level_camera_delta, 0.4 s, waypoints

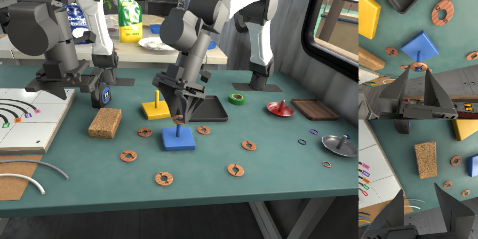R -217 273 492, 5 100 1, 100 -5 3, 75. L 26 311 487, -27 90 -35, 77 -2 -64, 39. Camera 391, 4 55 83, 100 -7 0

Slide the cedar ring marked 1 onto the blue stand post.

R500500500 L500503500500500500490
